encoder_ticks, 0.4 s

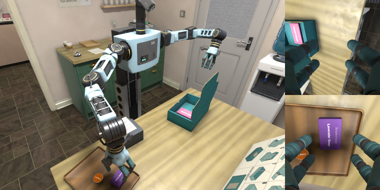R joints 63 62 -55 50 74 -90 -29, 497 -577 79, 0 0 -100, 98 22 0, 61, tips 19 -38 131, 19 38 131, -19 38 131, -19 -38 131. L joints 87 83 -77 111 115 -87 -61, 412 294 215, 0 -42 -91, 0 91 -42, 43, tips 18 30 131, 19 -30 131, -19 -30 130, -19 30 131. Torso joints 733. Base. Camera 812 -763 663, -58 60 -55, 72 70 -1
2762,2756,1424,2620,2887,1024,1722,61,19,-38,131,19,38,131,-19,38,131,-19,-38,131,3036,2990,1173,3308,3359,1055,1359,43,18,30,131,19,-30,131,-19,-30,130,-19,30,131,733,0,0,2048

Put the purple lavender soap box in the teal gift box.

2705,2754,1426,2623,2900,1077,1732,59,19,-37,131,19,37,131,-19,37,131,-19,-39,131,3036,2990,1173,3308,3359,1055,1359,43,18,29,130,19,-30,131,-19,-29,131,-19,30,131,733,0,0,2048
